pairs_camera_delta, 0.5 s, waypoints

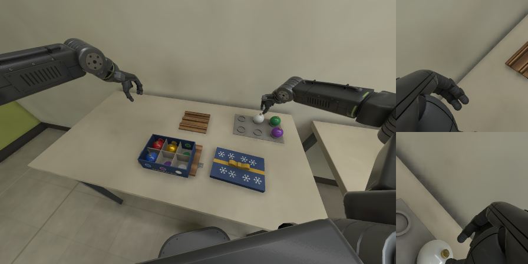R 337 -114 684, 0 66 75, 7 -75 66, 14, tips 13 21 104, 12 58 105, 5 37 62, -8 34 55, -18 33 50. L -254 -149 538, 0 66 75, -29 72 -63, 38, tips 13 -14 104, 20 -64 105, 5 -64 105, -8 -34 56, -18 -33 50. Base. Camera 526, 0 -66 -75

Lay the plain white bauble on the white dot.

R: position x=-2 y=+0 z=+0 grip=-1 thumb thumb_x=+0 thumb_y=+0 thumb_z=+0 index index_x=+0 index_y=+0 index_z=+0 middle middle_x=+0 middle_y=+0 middle_z=-1 ring ring_x=+0 ring_y=+0 ring_z=+0 little little_x=+0 little_y=+0 little_z=-1 | L: position x=-1 y=+0 z=+0 rotation rx=+0.2 ry=-0.1 rz=-0.1 grip=+1 thumb thumb_x=+0 thumb_y=+0 thumb_z=+0 index index_x=+0 index_y=+0 index_z=+0 middle middle_x=+0 middle_y=+1 middle_z=+0 ring ring_x=+0 ring_y=+0 ring_z=+0 little little_x=-1 little_y=+0 little_z=+0 | base forward=+0 left=+0 turn_left=+0.0
